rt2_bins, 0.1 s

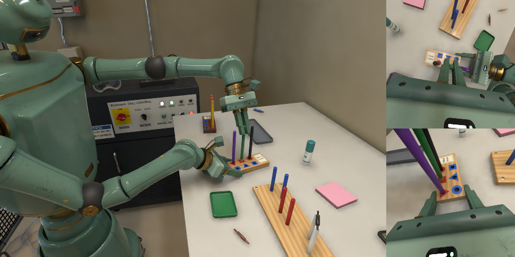R 663 12 15, 78 32 -54, 39 -92 0, 60. L 695 40 147, 18 -46 -87, -92 -39 2, 9. Camera 560 -578 513, -5 87 -49, 100 2 -5

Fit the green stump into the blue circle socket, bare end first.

0 128 128 128 128 128 128 141 128 128 130 128 128 128 255
